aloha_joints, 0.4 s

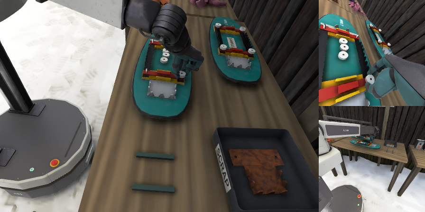R joints 15 84 203 34 -68 -69, 771 -84 918, -1 0 -100, 70 72 -1, 20, tips 14 29 122, 24 63 122, 7 65 123, -8 29 69, -17 30 60. Torso joints 692. Base. Camera 705 -640 1338, 1 68 -73, 99 10 10
[0.259, 1.464, 0.203, 0.597, -1.191, -1.209, 0.21, 0.014, 0.029, 0.122, 0.024, 0.063, 0.122, 0.007, 0.065, 0.123, -0.008, 0.029, 0.069, -0.017, 0.030, 0.060, 0.692, 0.000, 0.000, 0.000]

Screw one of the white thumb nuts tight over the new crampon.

[0.144, 1.453, 0.141, 0.049, -0.814, -0.095, 0.05, 0.017, 0.043, 0.118, 0.023, 0.056, 0.121, 0.005, 0.056, 0.120, -0.008, 0.028, 0.064, -0.016, 0.030, 0.058, 0.692, 0.000, 0.000, 0.000]
